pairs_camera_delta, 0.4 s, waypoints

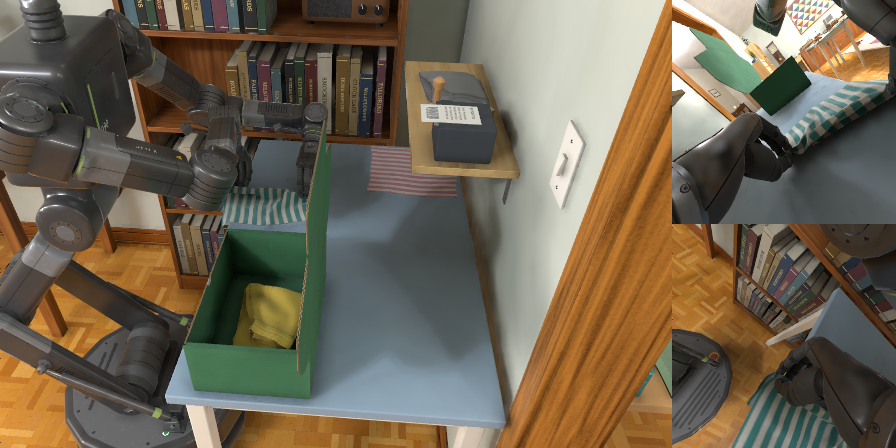R -289 -99 1466, -2 95 30, 2 -30 95, 0, tips 16 41 123, 21 56 125, 4 56 125, -12 52 122, -28 54 109. L -86 -85 1456, -4 98 22, 6 -22 97, 0, tips 17 -42 123, 21 -58 125, 4 -57 125, -12 -52 122, -28 -55 109. Base. Camera 1623, 1 -78 -62

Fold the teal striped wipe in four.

R: position x=-5 y=+0 z=+1 rotation rx=-0.1 ry=+0.0 rz=+0.0 grip=+31 thumb thumb_x=-1 thumb_y=-18 thumb_z=+2 index index_x=+0 index_y=+15 index_z=+1 middle middle_x=+0 middle_y=+15 middle_z=+1 ring ring_x=+0 ring_y=+16 ring_z=-1 little little_x=+0 little_y=+16 little_z=+1 | L: position x=-4 y=+0 z=+1 rotation rx=+0.0 ry=+0.0 rz=+0.0 grip=+32 thumb thumb_x=-2 thumb_y=+20 thumb_z=+2 index index_x=+0 index_y=-13 index_z=+0 middle middle_x=+0 middle_y=-15 middle_z=+0 ring ring_x=+0 ring_y=-16 ring_z=-1 little little_x=+0 little_y=-16 little_z=+0 | base forward=+0 left=+0 turn_left=+0.0
